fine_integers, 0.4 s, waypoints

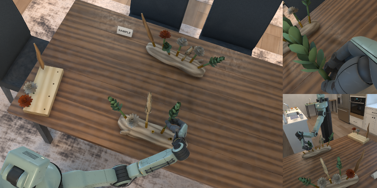R 785 -41 162, -2 86 -51, 93 -18 -33, 5, tips 19 42 149, 31 66 150, 8 67 149, -13 52 68. Camera 146 -364 1746, 35 31 -89, 78 -62 9
78503,-4149,16212,-18048,-12355,-6752,546,1949,4185,14869,3128,6597,14991,840,6685,14900,-1337,5183,6755

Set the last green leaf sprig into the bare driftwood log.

78219,-4217,15565,-18041,-12345,-6748,0,1849,5432,14472,2963,6163,14826,757,5836,14464,-1336,5191,6757
